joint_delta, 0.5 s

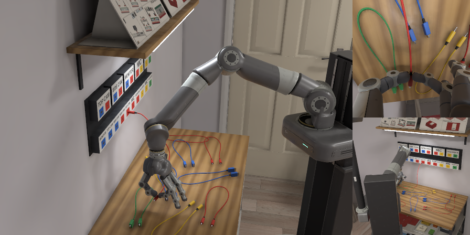R joints 31 64 34 78 -45 55 -146, 709 -85 849, 3 13 -99, -74 67 7, 4, tips 0 -15 157, 30 100 174, 0 12 159, -30 94 176. Torso joints 826. Base. Camera 1164 1232 1852, -34 -84 -42, -93 37 1

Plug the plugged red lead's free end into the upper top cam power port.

R619408581581634437619496t500507496i500496502m500485491r500500500
